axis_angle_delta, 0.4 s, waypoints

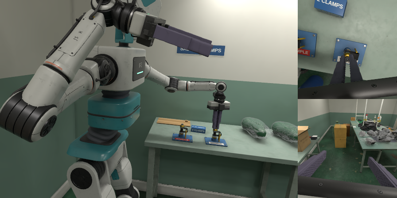R 398 -379 1303, 96 -1 -29, -4 -99 -11, 128. L 549 422 842, 0 0 -100, 92 39 0, 12. Base. Camera 376 -888 1285, -20 95 -22, 98 21 5

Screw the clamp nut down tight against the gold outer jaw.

left position: 0.1 0.1 0.0; rotation: 0.01 0.00 -1.00 49.9; gripper: 0.0
base: 0.0 0.0 0.0
